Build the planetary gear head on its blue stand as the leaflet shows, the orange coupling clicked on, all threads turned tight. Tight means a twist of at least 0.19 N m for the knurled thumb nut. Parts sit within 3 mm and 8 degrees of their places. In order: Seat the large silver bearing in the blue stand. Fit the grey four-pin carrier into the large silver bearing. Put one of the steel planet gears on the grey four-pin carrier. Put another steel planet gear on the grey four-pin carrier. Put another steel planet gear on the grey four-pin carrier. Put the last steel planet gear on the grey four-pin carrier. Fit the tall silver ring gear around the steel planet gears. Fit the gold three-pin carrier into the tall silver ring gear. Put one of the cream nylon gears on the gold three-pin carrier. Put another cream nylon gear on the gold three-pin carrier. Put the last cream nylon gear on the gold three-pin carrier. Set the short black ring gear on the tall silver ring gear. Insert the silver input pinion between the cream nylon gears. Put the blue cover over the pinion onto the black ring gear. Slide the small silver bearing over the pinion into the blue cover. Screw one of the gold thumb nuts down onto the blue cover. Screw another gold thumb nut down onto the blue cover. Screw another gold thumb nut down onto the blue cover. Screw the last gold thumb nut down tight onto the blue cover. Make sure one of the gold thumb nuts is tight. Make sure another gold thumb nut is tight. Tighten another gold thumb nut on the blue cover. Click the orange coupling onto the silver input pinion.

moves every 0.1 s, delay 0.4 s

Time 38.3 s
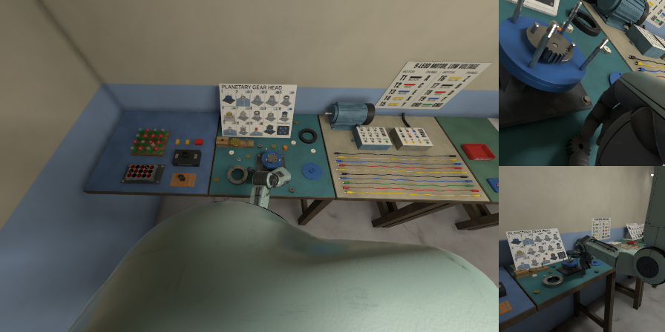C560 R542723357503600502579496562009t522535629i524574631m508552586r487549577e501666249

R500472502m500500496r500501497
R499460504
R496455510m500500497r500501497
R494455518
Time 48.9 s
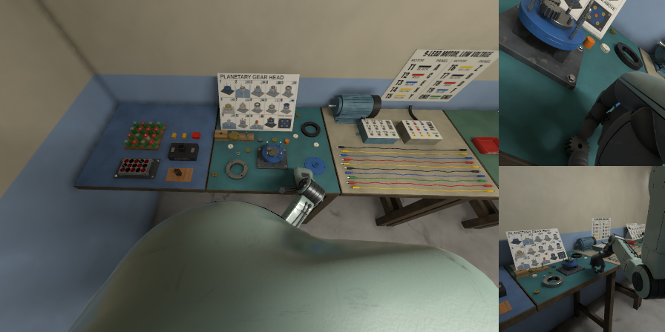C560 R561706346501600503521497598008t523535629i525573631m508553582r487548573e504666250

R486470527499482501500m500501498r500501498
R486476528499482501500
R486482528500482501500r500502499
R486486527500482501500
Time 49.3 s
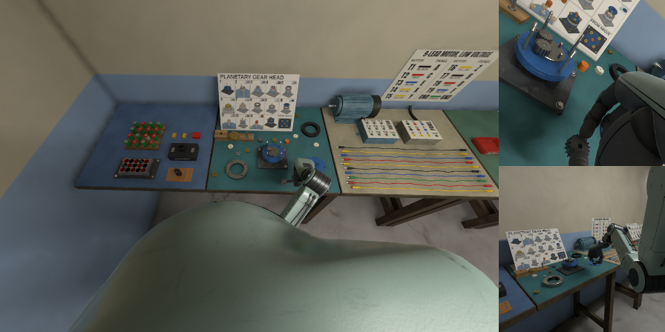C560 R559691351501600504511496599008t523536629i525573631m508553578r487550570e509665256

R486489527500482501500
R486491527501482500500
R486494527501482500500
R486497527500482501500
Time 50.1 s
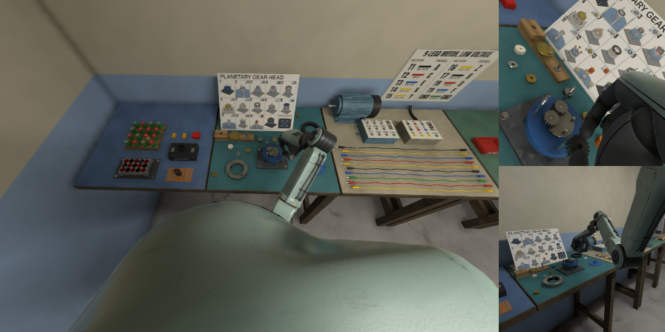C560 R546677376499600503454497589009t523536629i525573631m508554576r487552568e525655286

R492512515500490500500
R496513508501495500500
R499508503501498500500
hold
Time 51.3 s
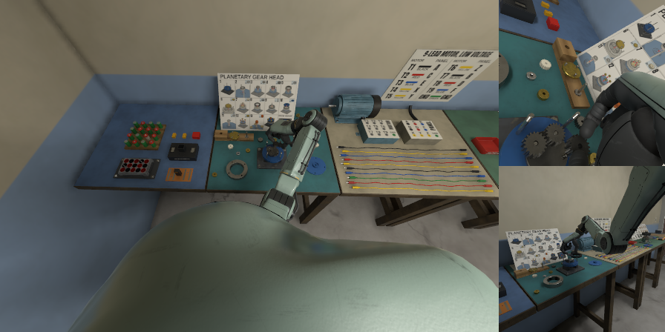C560 R539684391499600501427499568009t523536629i525573631m508554576r487552568e527647299

R500504500
R500504500
hold
hold
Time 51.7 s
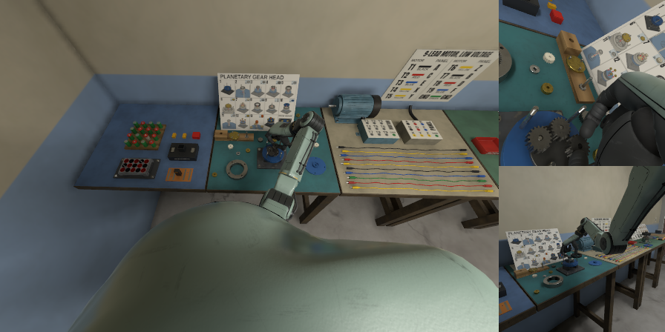C560 R539688391500600500427500568009t523536629i525573631m508554576r487552568e527647299

hold
R500504499t500505498i500495498
R500507500t500499500i500499500
R500505500i500501500
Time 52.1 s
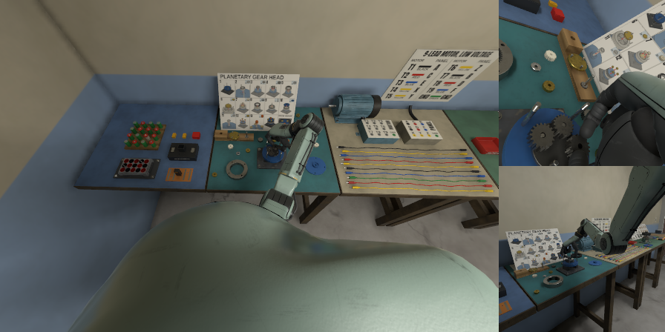C560 R539689391500600500427500568009t523536629i525573631m508554576r487552568e527648299

Rt500499500
Rt500499500i500502500
Rt500498500i500502500m500500501r500500501
Rt500497500i499505500m500499506r500498505
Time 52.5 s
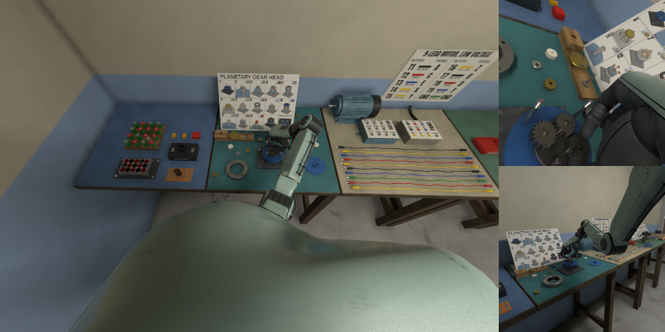C560 R539691391500600500427500568010t523535629i525573631m508554576r487552568e527648298

Rt500499500m500498509r500497508
Rm500498509r500497508
Rt499501500m499500507r500499506
R500499500r500500504
R500493500
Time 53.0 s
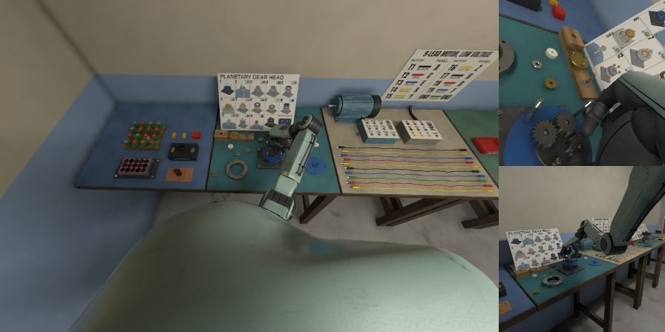C560 R539691391500600500427500568014t523532629i524579631m508553582r487550572e527648298

R499485502500501500500t500499500i499501500m500500501
R495477507500503500500t500496500i499504500
R490475514501505500500
R484483524501508501500m500500501
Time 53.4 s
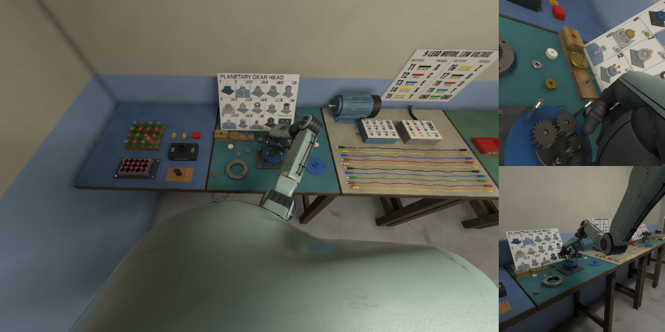C560 R539690391500600500427500568014t522533629i524579631m507553588r487549579e527648298

R479495532500511501500
R476508536501513501500
R475519536502514501500
R478529531502512501500
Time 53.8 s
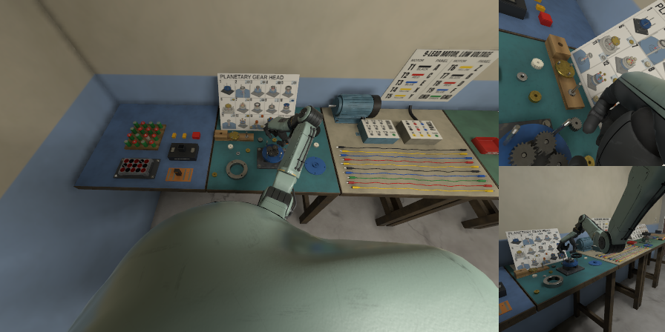C560 R535681398500600501433499574019t522529629i523583631m508552589r487549579e525646302

R483532525502509500500
R490527515502506500500
R496519506
R499510501501501500500
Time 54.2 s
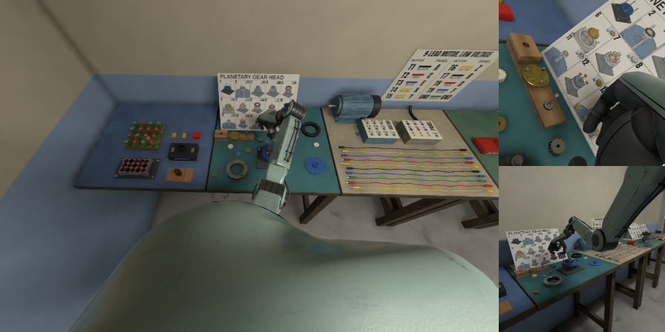C560 R525688413498600501448498585020t522529629i523584631m508552590r487549579e520643308

hold
R500501500
hold
R500501500
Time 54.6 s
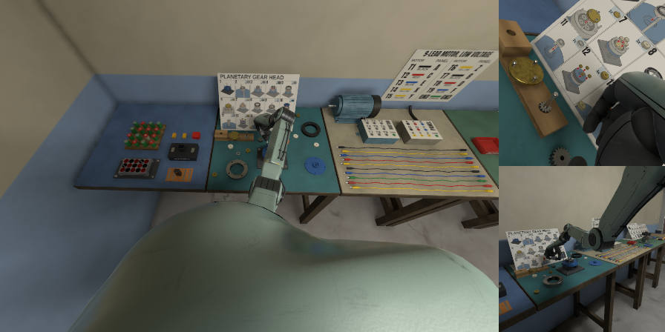C560 R522697417498600502453497588020t522529629i523584631m508552590r487549579e518643309

R500505500
R501511500
R501518500
R501523500
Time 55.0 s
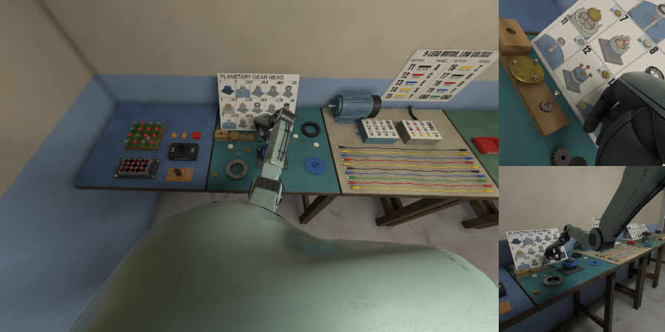C560 R522697417498600503453497588020t522529629i523584631m508552590r487549579e518643309

R500520500
R500512500t500502500i500498500
R500506500t500505500i501494500
hold
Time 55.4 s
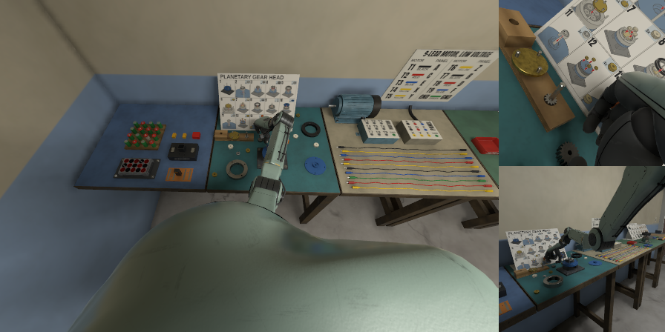C560 R522703417498600502453497588020t522529629i523584631m508552590r487549579e518643309

Ri501494500
R500500500t500502500i500494500
Ri500494500
Rt500502500i501494500
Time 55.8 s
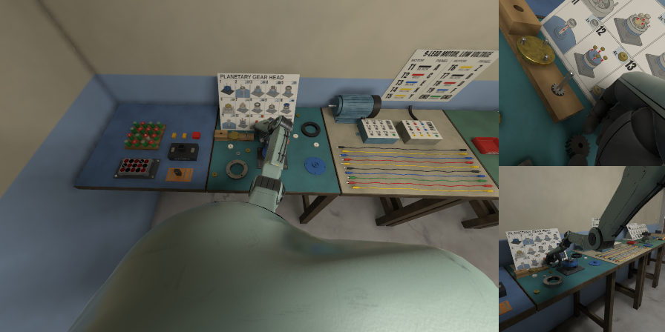C560 R522708417498600503453497588015t522532629i523580631m508552590r487549579e519642309

Rt500503499i500499499
Rt500501499i500497498m500500499
Rt501503498i501496497m500500497r500500498
Rt501504498i501494498m500500496r500500496
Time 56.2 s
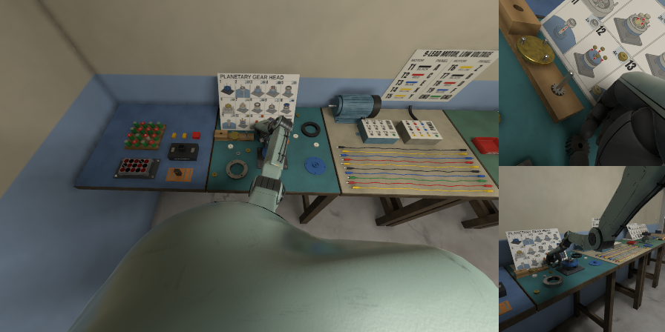C560 R522708417498600503453497588009t522535629i524574631m508552590r487549579e519642309

Rt500505498i501493498m500500496
Ri501493497m500500496r500500497
R499499500t500506497i501492496m500500496r500500497
R500492500t501507497m500500496r500500497
R500482499500501500500i502491496m500500497r500501497
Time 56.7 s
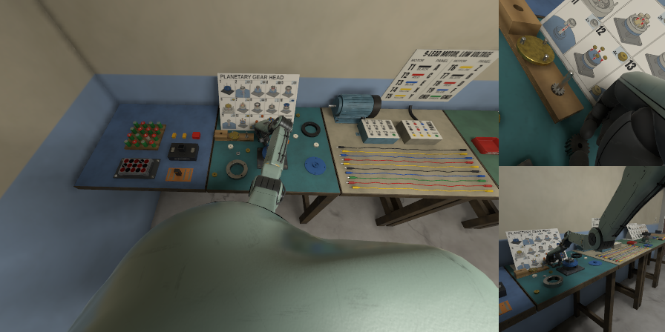C560 R522708417498600503453497588008t523535629i524573631m508552586r487549576e518642309

R502466497500503500500t501508496m500501497r500501497
R503455494500506500500
R506453489500511500500t500510495i502490495m500501497r500501498
R508458485500515500500
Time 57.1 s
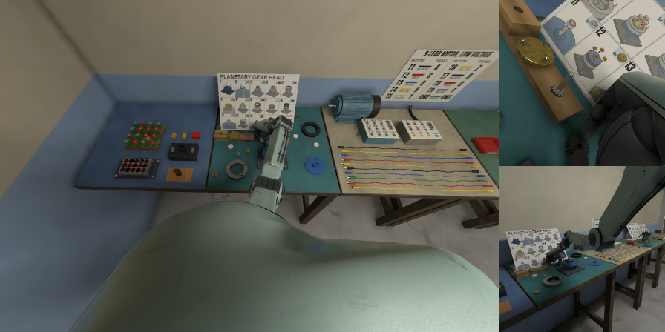C560 R522707417498600503453497588008t522535629i524573631m508552582r487549573e518642309

R510466483499517500500m500500498r500501498
R511475482499518500500
R510483481499519500500
R510488481499519500500
